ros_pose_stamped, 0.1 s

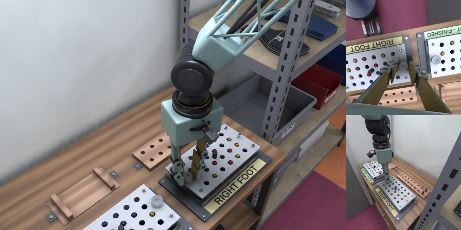R 628 582 931, 0 0 -100, 12 99 0, 37. Base. Camera 153 950 1688, 61 -41 -68, -54 -84 1
pose: {position: {x: 0.6283, y: 0.5823, z: 0.9308}, orientation: {x: 0.059, y: 0.998, z: -0.001, w: 0.000}}
gripper: {position: 0.0368}
base: {forward: 0.0000, left: 0.0000, turn_left: 0.000}

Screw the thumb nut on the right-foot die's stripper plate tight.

pose: {position: {x: 0.6284, y: 0.5823, z: 0.9308}, orientation: {x: -0.117, y: 0.993, z: -0.003, w: 0.001}}
base: {forward: -0.0001, left: 0.0000, turn_left: 0.000}
